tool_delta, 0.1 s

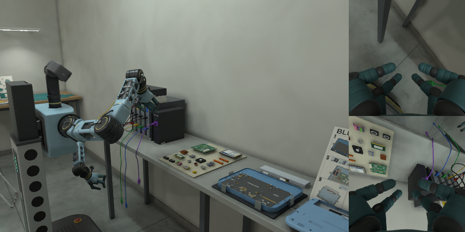R -123 309 1375, 28 85 45, -85 0 53, 36, tips 19 -26 111, 19 26 111, -19 18 131, -19 -18 131. L -501 889 1673, 45 75 48, 89 -44 -14, 37, tips 19 27 111, 19 -26 111, -19 -19 131, -19 18 131. Base. Camera 1324, 0 24 97, 100 1 0

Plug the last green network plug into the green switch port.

R500500500500500500501t500500500i500500500m500499499r500500500 L438528507481507533501t500500500i500499501m500500500r500500500 B500500500
